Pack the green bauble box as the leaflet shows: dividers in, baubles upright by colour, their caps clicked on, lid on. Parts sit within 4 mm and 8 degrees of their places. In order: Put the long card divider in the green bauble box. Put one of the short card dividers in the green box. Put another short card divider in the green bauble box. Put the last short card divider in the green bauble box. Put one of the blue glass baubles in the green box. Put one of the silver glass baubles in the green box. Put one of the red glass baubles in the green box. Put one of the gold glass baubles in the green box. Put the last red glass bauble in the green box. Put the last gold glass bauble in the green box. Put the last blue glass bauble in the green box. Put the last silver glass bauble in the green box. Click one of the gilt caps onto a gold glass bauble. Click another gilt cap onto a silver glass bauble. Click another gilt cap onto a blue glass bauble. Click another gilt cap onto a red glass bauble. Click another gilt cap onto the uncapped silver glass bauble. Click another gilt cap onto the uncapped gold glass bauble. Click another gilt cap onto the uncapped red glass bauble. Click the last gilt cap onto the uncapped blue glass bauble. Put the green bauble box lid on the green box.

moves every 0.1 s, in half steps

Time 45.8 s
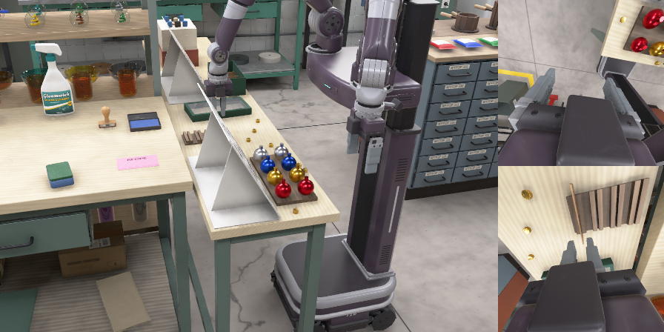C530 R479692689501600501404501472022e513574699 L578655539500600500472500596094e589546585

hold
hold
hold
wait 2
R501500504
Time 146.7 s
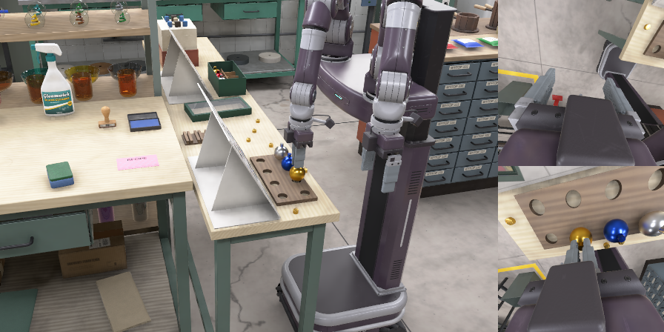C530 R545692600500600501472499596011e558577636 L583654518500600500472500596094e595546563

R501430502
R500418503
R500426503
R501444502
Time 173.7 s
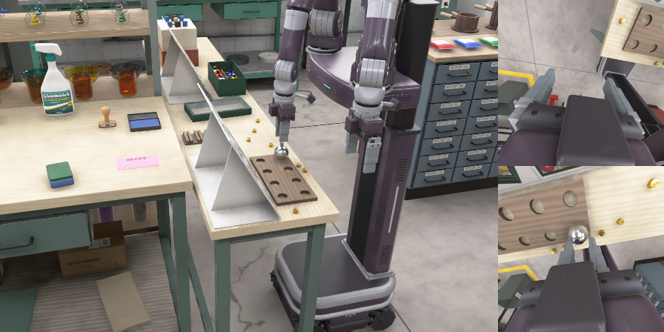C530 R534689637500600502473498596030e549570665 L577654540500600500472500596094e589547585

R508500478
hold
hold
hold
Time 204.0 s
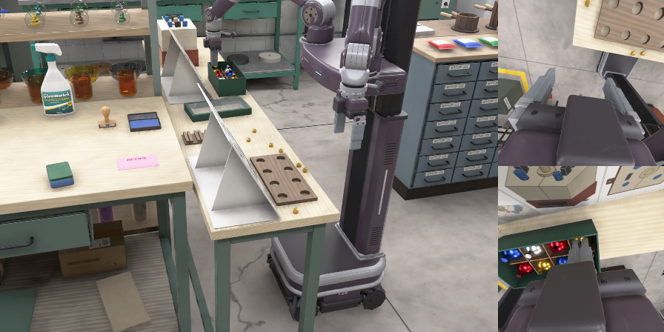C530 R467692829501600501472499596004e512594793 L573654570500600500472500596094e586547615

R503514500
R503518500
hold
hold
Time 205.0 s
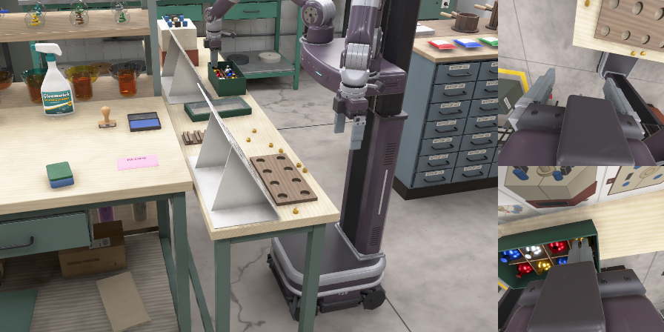C530 R467692829501600501472499596004e512594793 L573654570500600500472500596094e586547616

R502498499500500500509
hold
hold
hold
R503498500
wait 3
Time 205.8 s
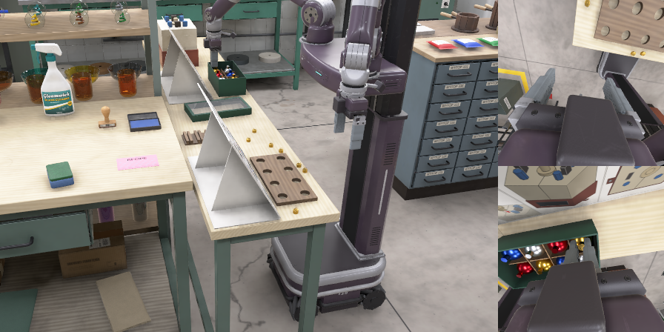C530 R467692828501600501472499596013e512594793 L573654570500600500472500596094e586547616

R502482499
R502466496
R511452475
R520448449
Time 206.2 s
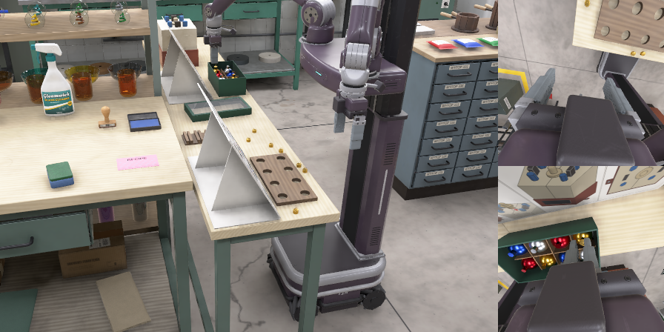C530 R468686826500600501472499596013e513588791 L573654570500600500472500596094e586547616

R528462421
R534486401
R537498392
R537500392
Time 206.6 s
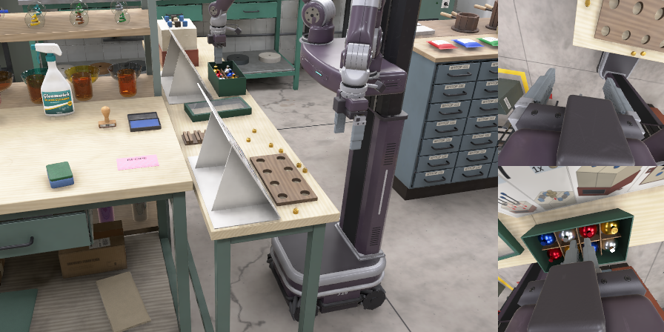C530 R474681807500600502472498596013e516575780 L573654570500600500472500596094e586547616

R537500392
R539500391
R540500393
R539502394
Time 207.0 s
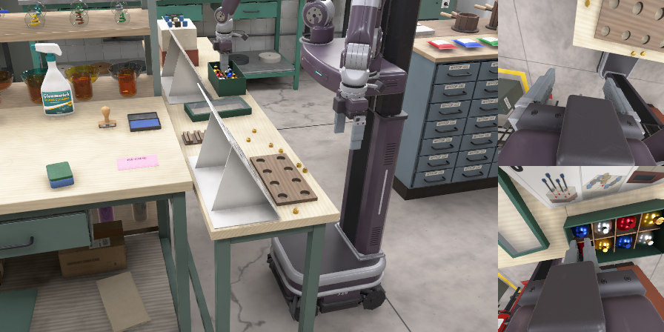C530 R481681784500600502472498596013e519567768 L573654570500600500472500596094e586547616

R537504392
R537508392
R539512394
R539516394
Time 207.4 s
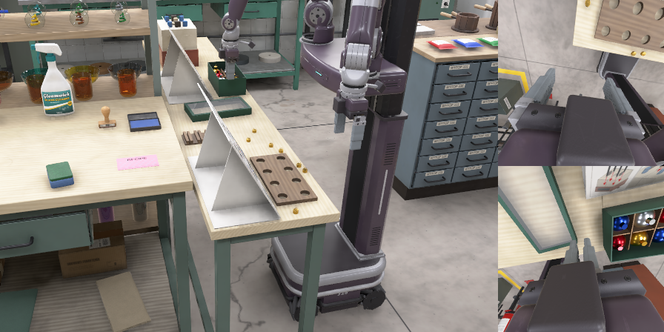C530 R488683761500600502472498596013e521564755 L573654570500600500472500596094e586547616

R537520395
R537522395
R537522395
R537524395
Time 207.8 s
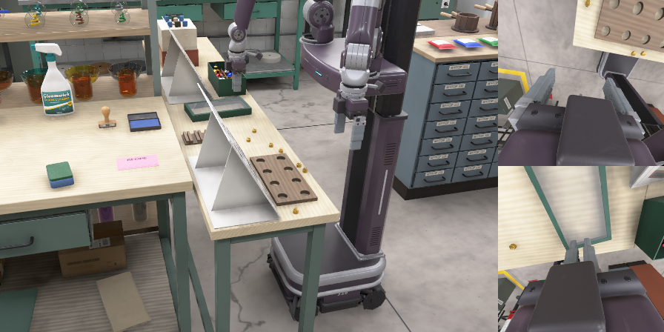C530 R496688739500600503472498596013e521565741 L573654570500600500472500596094e586547616

R537524395
R537524395494500500500
R537524395
R537522395
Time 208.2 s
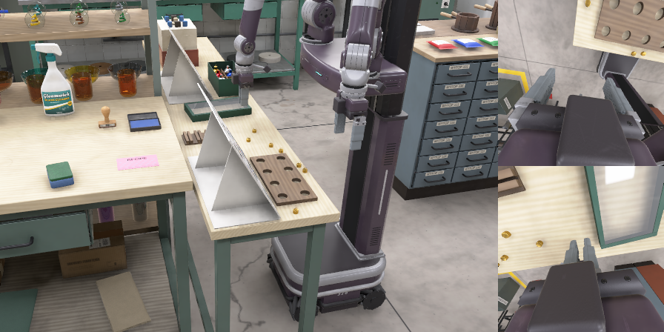C530 R503693716500600502472498596013e523569725 L573654570500600500472500596094e586547616

R538522397
R537522401
R530518417
R524514435
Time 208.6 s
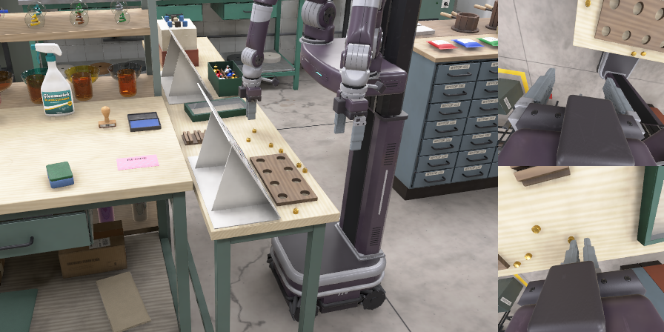C530 R509698695500600502472498596013e528574710 L573655570500600500472500596094e586547616

R515508459
R510504478
R505502490
hold
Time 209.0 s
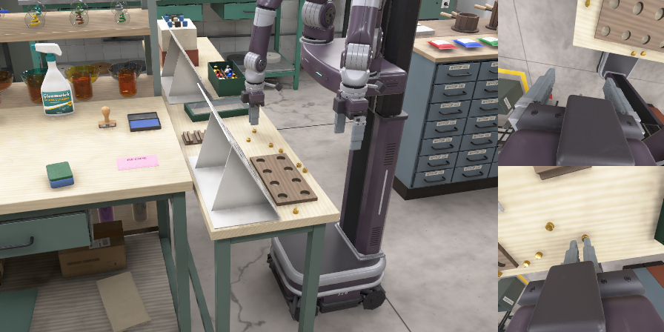C530 R511699689500600501472499596013e529576706 L573654570500600500472500596094e586547616

hold
hold
hold
hold
R501500504
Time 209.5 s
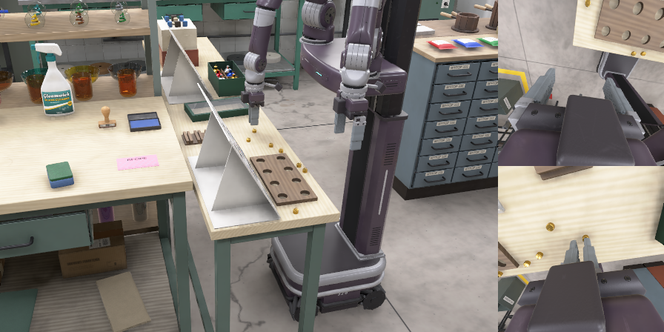C530 R511699689500600501472500596013e529576706 L573654570500600500472500596094e586547616

hold
hold
hold
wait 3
R499514511
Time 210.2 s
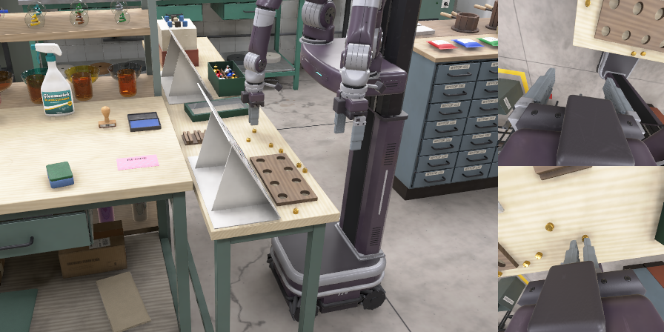C530 R511700689500600500472500596013e529576706 L573654570500600500472500596094e586547616

R497530518
R496530514
R498522507
R501514504
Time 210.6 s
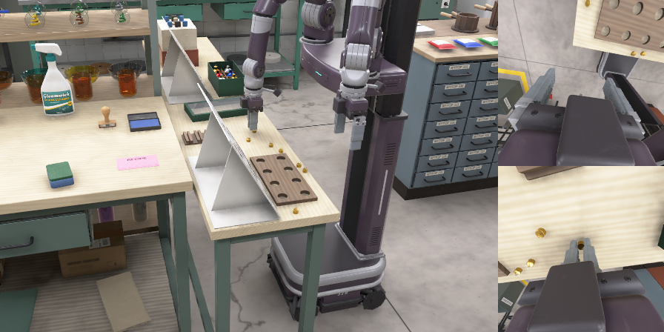C530 R511706692501600501472500596013e527581706 L573654570500600500472500596094e586547616

R501508502
R501504502
hold
hold
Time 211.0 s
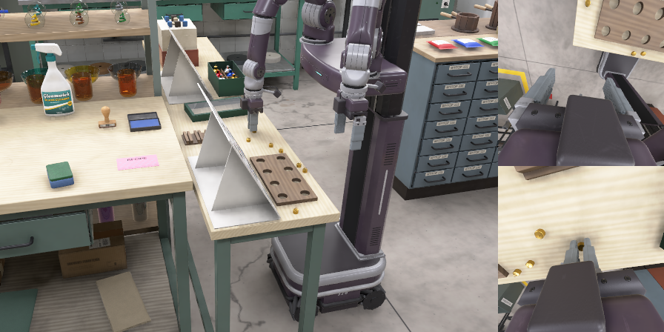C530 R511706692500600500472500596013e526582706 L573654570500600500472500596094e586547616

R501500502
R501498502
hold
hold
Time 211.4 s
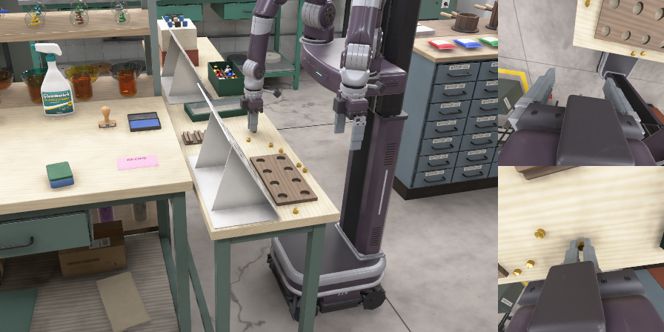C530 R511706692500600501472500596013e526582706 L573654570500600500472500596094e586547616

hold
R501498502500500500487
hold
hold
hold
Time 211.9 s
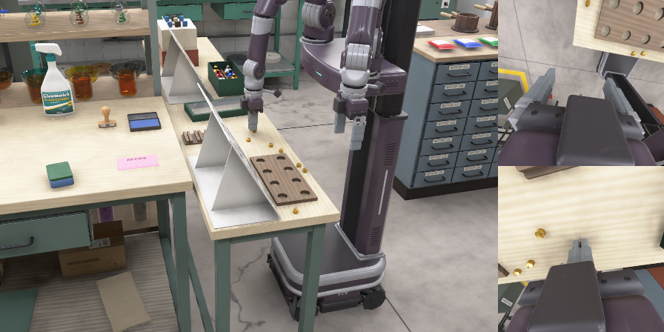C530 R511706691501600501472499596004e526582706 L573654570500600500472500596094e586547616

hold
hold
R498476513
R495456528
R488458560
